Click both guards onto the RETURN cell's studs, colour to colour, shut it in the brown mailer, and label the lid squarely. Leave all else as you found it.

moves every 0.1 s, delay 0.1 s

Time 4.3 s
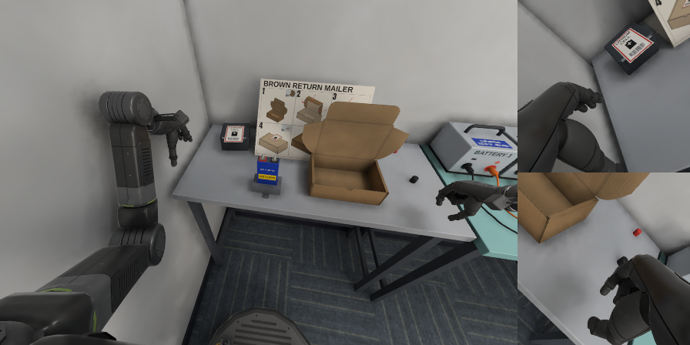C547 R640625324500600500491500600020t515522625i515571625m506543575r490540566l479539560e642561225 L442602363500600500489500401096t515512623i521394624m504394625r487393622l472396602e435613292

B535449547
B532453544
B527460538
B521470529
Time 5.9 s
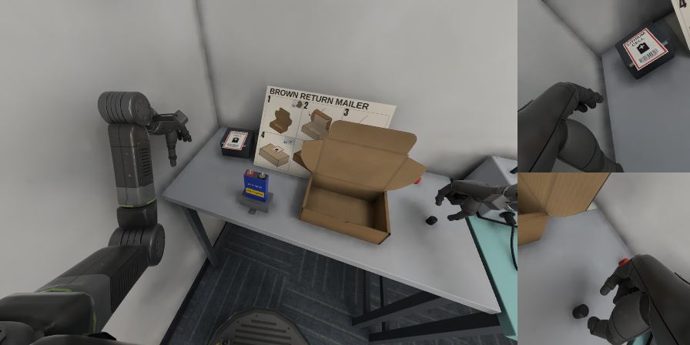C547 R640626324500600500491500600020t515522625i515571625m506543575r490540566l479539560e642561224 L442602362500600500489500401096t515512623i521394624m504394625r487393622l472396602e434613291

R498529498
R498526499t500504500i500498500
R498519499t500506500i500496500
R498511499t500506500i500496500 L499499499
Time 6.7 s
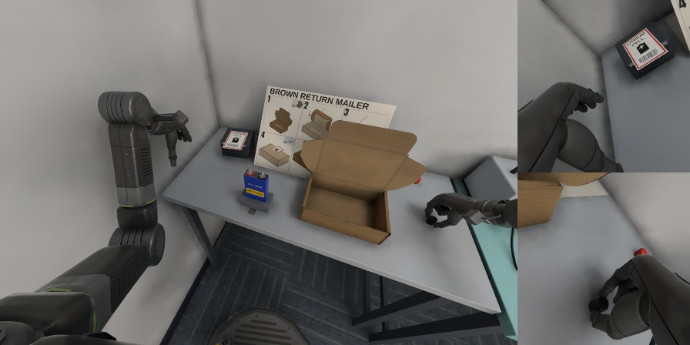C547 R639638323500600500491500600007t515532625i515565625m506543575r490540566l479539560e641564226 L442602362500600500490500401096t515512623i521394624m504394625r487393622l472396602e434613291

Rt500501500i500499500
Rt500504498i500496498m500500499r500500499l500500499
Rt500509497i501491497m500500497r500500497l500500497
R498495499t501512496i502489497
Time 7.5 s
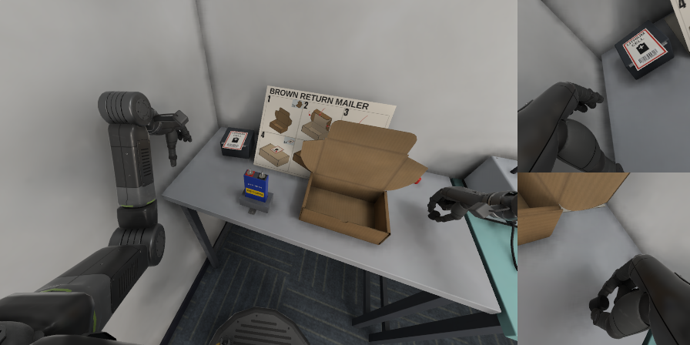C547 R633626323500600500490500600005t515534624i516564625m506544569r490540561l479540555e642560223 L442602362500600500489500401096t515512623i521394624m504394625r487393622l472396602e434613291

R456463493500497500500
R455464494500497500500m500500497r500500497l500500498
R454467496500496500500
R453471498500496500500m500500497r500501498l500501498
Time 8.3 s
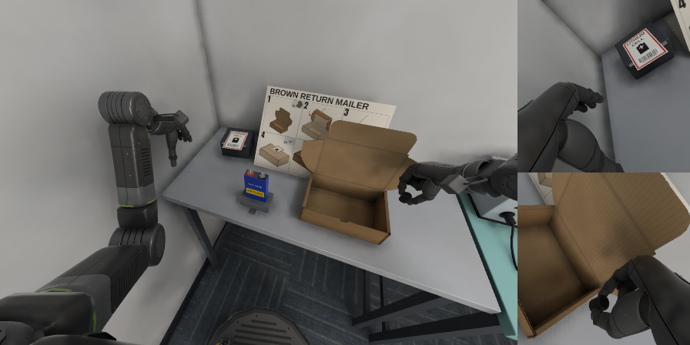C547 R594604322500600500481500598005t515534624i516563625m506544564r490541557l478541551e641563232 L442602362500600500489500401096t515512623i521394624m504394625r487393622l472396602e434613291

R444491512500497500500
R444492512500497500500r500502499
R444492512500497500500
R444491512500497500500
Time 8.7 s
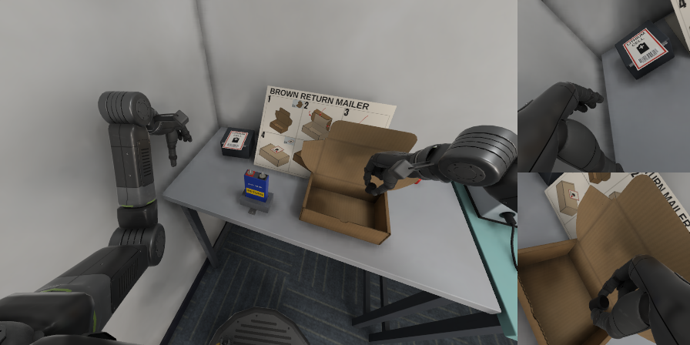C547 R571601327500600500477500597005t515534624i516563625m506545563r490543556l478542551e635570253 L442602362500600500490500401096t515512623i521394624m504394625r487393622l472396602e434613291

R445491512500497500500
R444492512500497500500e469505550
R445492512501497500500
R445491512501497500500
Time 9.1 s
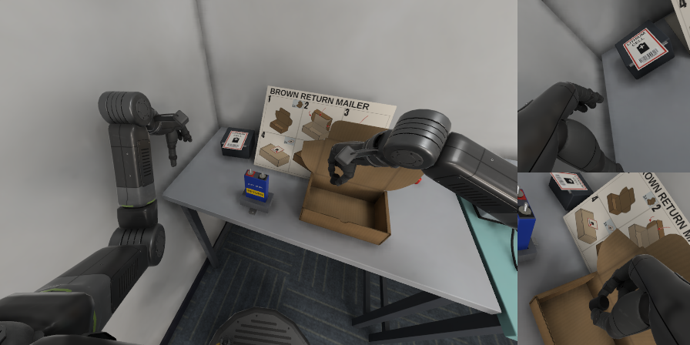C547 R549598332500600500473500596005t515534624i516563625m506545563r490543556l478542551e622573274 L442602362500600500490500401096t515512623i521394624m504394625r487393622l472396602e435613290

R445492511500497500500
R445492511500497500500
R444491512501497500500
R445492511501497501500e455492531 L500499499
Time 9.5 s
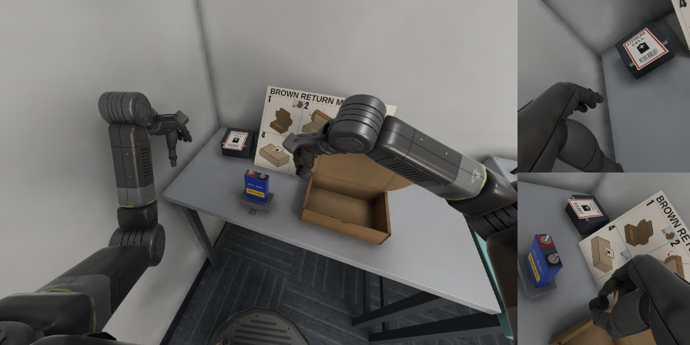C547 R526594337501600500469500595005t515534624i516563625m506545563r490543556l478542551e604573290 L442602362500600500490500401096t515512623i521394624m504394625r487393622l472396602e435613290

R446492511501497501500
R450492510
R468494506500498500500
R489497502
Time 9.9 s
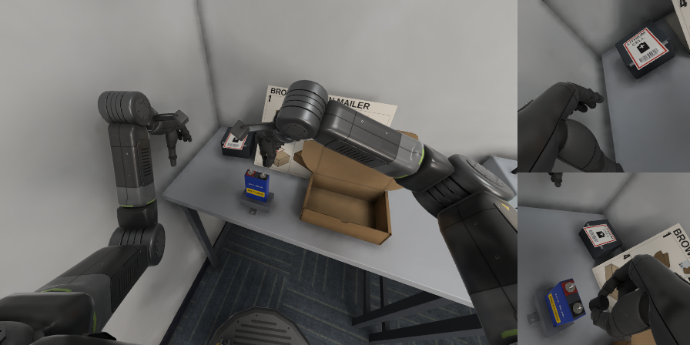C548 R506592341501600500466500594005t515534624i516563625m506545563r490543556l478542551e588569299 L442602362500600500490500401096t515512623i521394624m504394625r487393622l472396602e435613290

hold
hold
hold
hold
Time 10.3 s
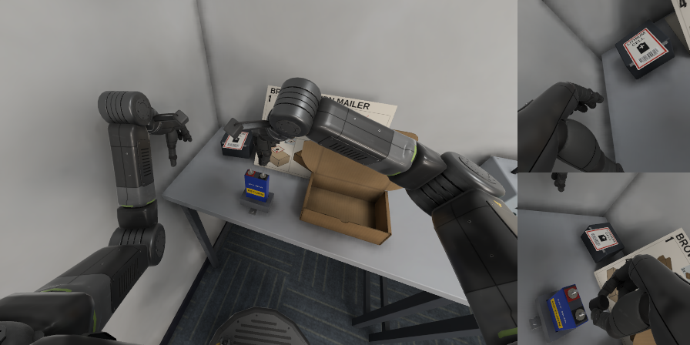C548 R506591341500600500465500594005t515534624i516563625m506545563r490543556l478542551e587569299 L442602362500600500489500401096t515512623i521394624m504394625r487393622l472396602e435613290

hold
R502499498
hold
hold
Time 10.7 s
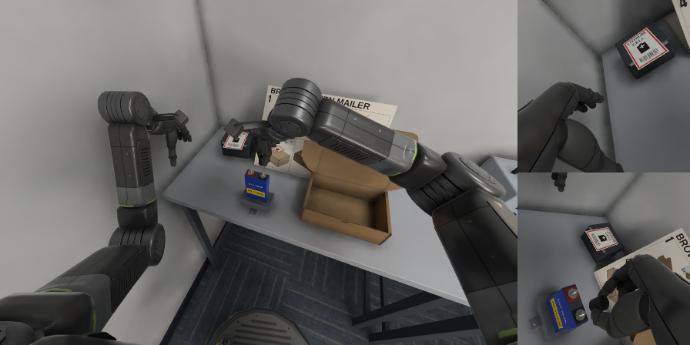C548 R506591341500600500465500594005t515534624i516563625m506545563r490543556l478542551e588569299 L442602362500600500489500401096t515512623i521394624m504394625r487393622l472396602e435613290

hold
hold
R501509497
R502517494t502510497
R502519494
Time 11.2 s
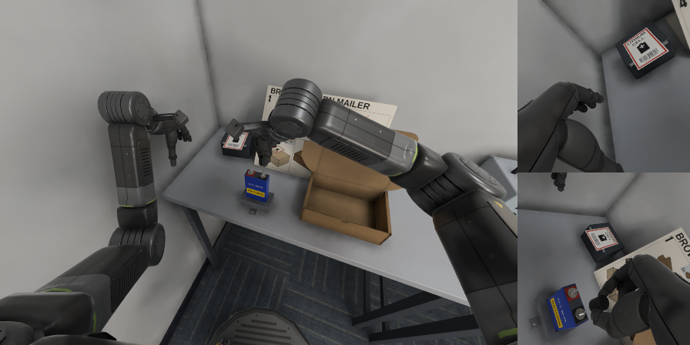C548 R506594340500600500465500594005t515534624i516563625m506545563r490543556l478542551e588572298 L442602362500600500489500401096t515512623i521394624m504394625r487393622l472396602e435613290

R502514498
R501513499
R501511499t501507498i501492498
R500507499t500502499i500497499
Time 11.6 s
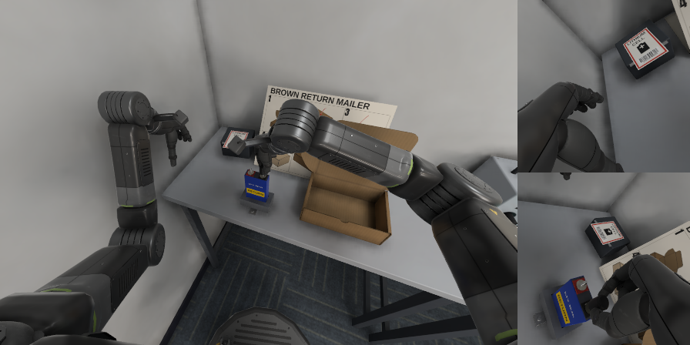C548 R507601340500600500465500594005t516534624i516563625m506545563r490543556l478542551e589575297 L442602362500600500489500401096t515512623i521394624m504394625r487393622l472396602e435613290

Rt500499500i500501500
R500498499t500499500
Rt500499500i500502500
R501498499t500498500i500503500
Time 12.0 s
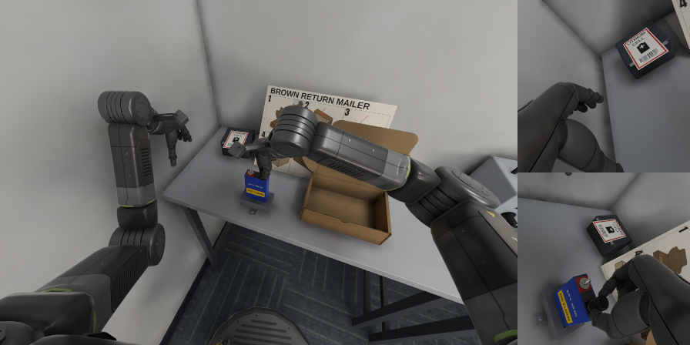C548 R507602340500600500465500594008t516532624i516565625m506545563r490543556l478542551e589575297 L442602362500600500489500401096t515512623i521394624m504394625r487393622l472396602e435613290

Rt500493500i500505500m500500502r500499501l500499501
Rm500499506r500499502
Rt499495500i499502500r500498506l501498505
Rm500500506r500499504l501499504
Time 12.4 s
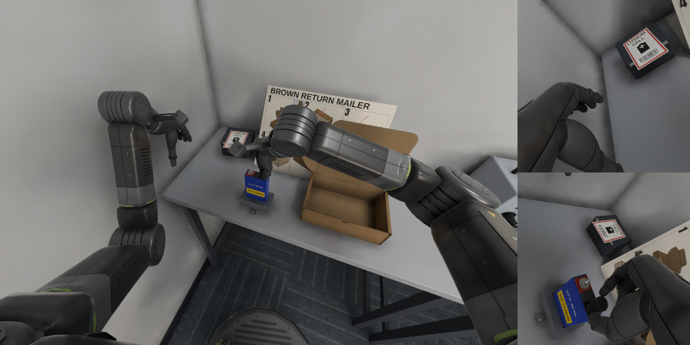C548 R507602340500600500465500594016t516525624i516570625m506544567r490542557l478540552e589575297 L442602362500600500489500401096t515512623i521394624m504394625r487393622l472396602e435613290

Rm500500506
R501496499r500498503l500500502
R501492499r500498503
R500484498m500500501r500499503l500500502
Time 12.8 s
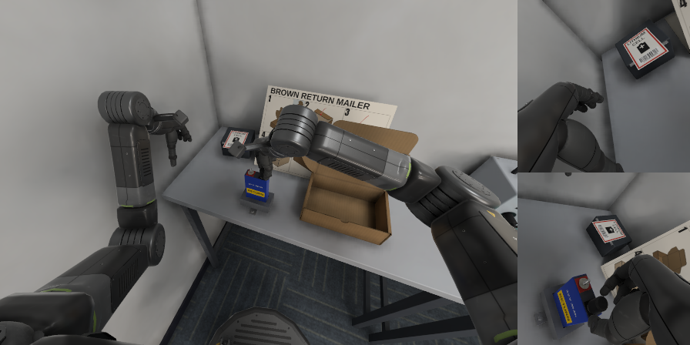C548 R507601340500600500465500594018t515524624i515570625m506543573r490540563l478539556e589575297 L442602362500600500489500401096t515512623i521394624m504394625r487393622l472396602e435613290

R501480496m500500501l500500502
R504485488r500501502
R507495480l501500502
R506504484
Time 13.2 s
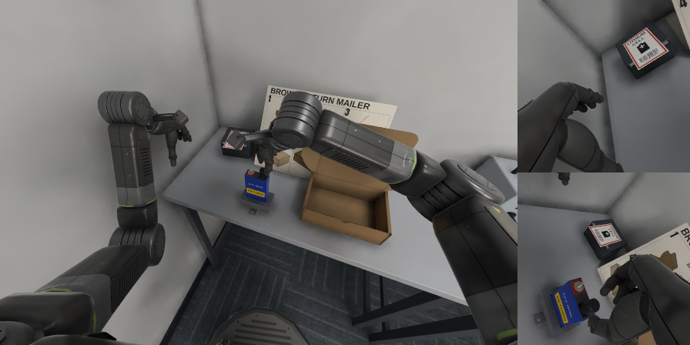C548 R508595337500600500465500594018t515524624i515570625m507543574r490540565l478539559e590573297 L442602362500600500489500401096t515512623i521394624m504394625r487393622l472396602e435613290

R503508493e504503497
R501511499e502503498
R500511499
R501515498
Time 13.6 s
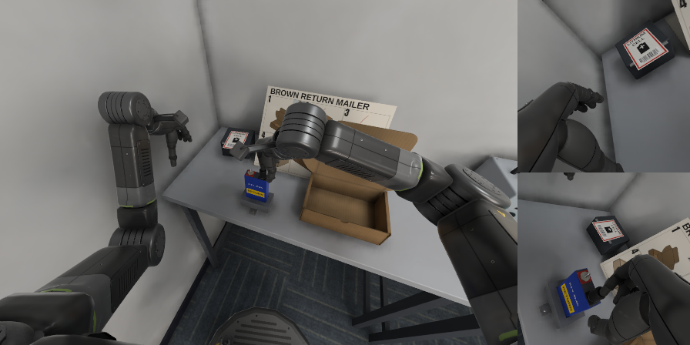C547 R508598335500600501465499594017t515524624i515569625m507543574r490540566l479539560e591574296 L442602362500600500490500401096t515512623i521394624m504394625r487393622l472396602e435613291

R502518498i500502501
R502518498
Ri500504502
hold
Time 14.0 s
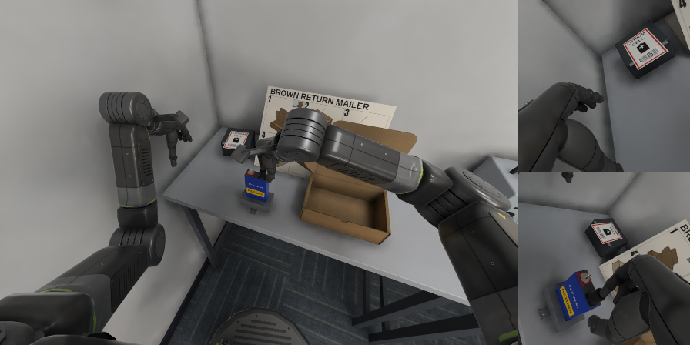C547 R508598336498600504465496594016t515524624i515567624m507543574r490540566l479539560e592575297 L442602362500600500489500401096t515512623i521394624m504394625r487393622l472396602e435614291

Ri500504502
Ri500505503
R501514497t499498500i500507503
R502501498t500498500i501508502
R507488498496501498500
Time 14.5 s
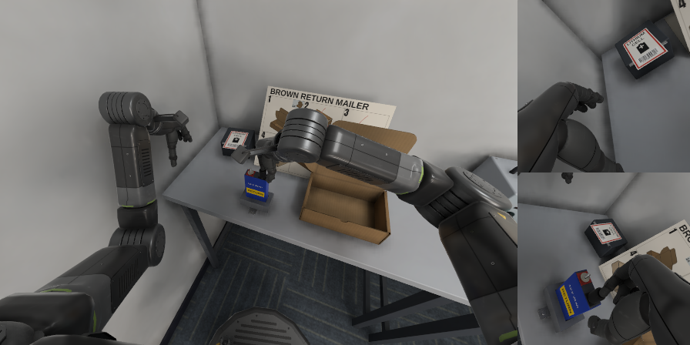C547 R509598335499600503465497594019t515523624i515570626m507543574r490540566l479539560e592574297 L442602362500600500489500401096t515512623i521394624m504394625r487393622l472396602e435613291

R524486497497502499500i500506501
R544490493499504499500i499499500
R557497490500505499500i499496499
R559499489500505500500e547499469
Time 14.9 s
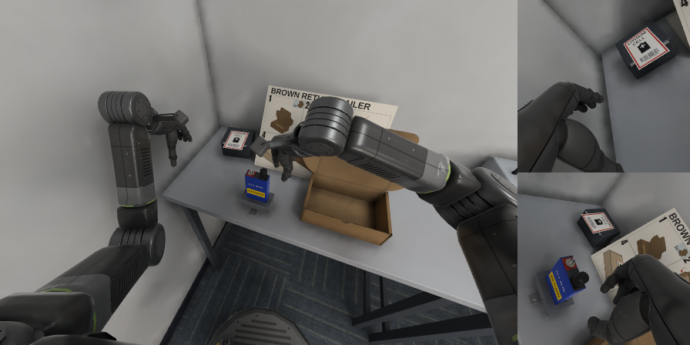C548 R524594332501600501470499595021t515522624i515573626m507543574r490540566l479539560e604573290 L442602362500600500489500401096t515512623i521394624m504394625r487393622l472396602e435613290

R558501491499504500500e546498465
R557501492499504500500e543497461
R556501492500505500500
R557501491500505500500
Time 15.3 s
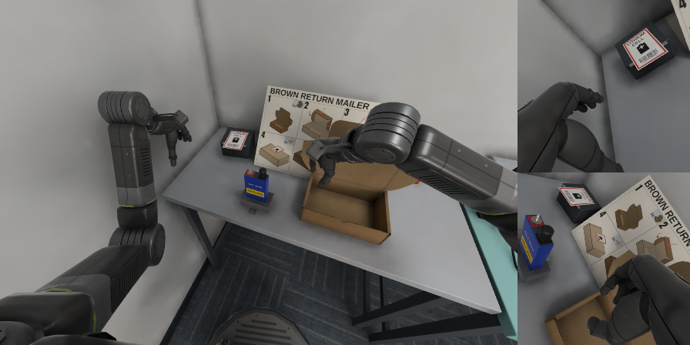C547 R548595329500600501476499597020t515522624i515572626m507543574r490540566l479539560e622572274 L442602362500600500489500401096t515512623i521394624m504394625r487393622l472396602e435613290

R556501490500505500500
R557501491500505500500
R556501491500505499500
R556501492500505499500
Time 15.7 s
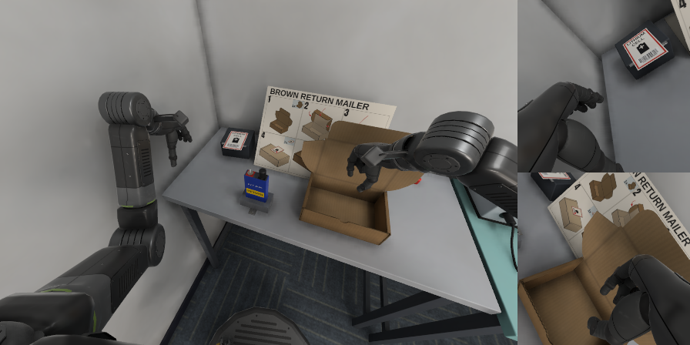C547 R571596326500600501483499599020t515522624i515572626m507543574r490540566l479539560e635570254 L442602362500600500489500401096t515512623i521394624m504394625r487393622l472396602e434614291

R556501492500505500500
R556501491500505500500
R556500491500505500500
R556501491500505500500
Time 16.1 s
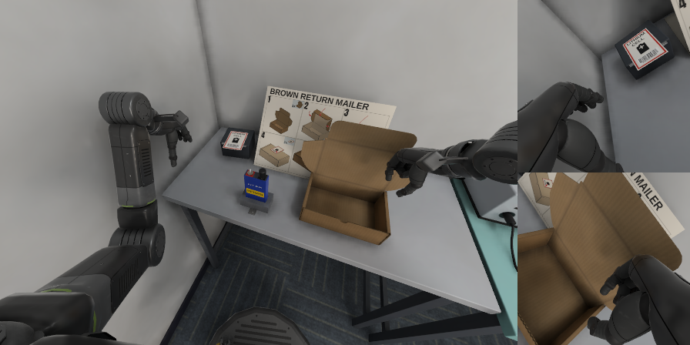C547 R595597323500600500490500600020t515522624i515572626m507543574r490540566l479539560e641563235 L442602362500600500489500401096t515512623i521394624m504394625r487393622l472396602e434613291

R556501492500505500500
R556501492500505499500
R552503497500504499500
R548506503500504500500
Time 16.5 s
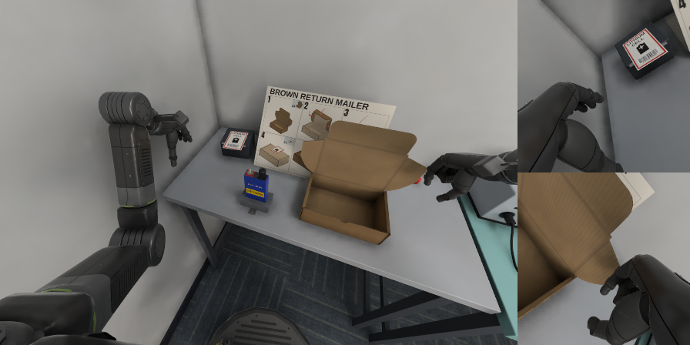C547 R618598321500600501497499600020t515522624i515572626m507543574r490540566l479539560e642557222 L442602362500600500489500401096t515512623i521394624m504394625r487393622l472396602e434614291

R541512513500505500500
R535516524500505500500
R526521534500505499500
R522524541500505499500e496521538
